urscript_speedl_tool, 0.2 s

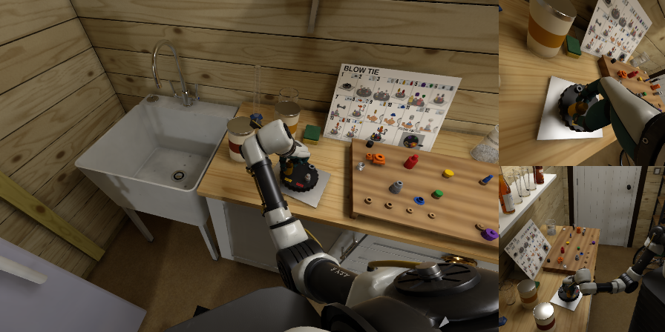R 136 563 505, -1 100 0, 78 1 63, 22, tips 16 27 124, 24 64 125, 6 64 125, -10 42 56, -22 42 51. Base. Head -21 48. Camera 1548, 0 75 67, 100 0 0

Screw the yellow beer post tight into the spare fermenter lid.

speedl(in_tool([0.001, 0.000, -0.001, -0.02, 0.01, 1.57]), a=5)
rq_move(235)
set_thumb([-0.001, -0.028, 0.010])
set_index([0.001, 0.013, 0.003])
set_middle([0.000, 0.013, 0.005])
set_ring([0.000, 0.000, 0.000])
set_little([0.000, 0.000, 0.000])
set_base([0.000, 0.000, 0.00])
set_head([0.00, 0.00])
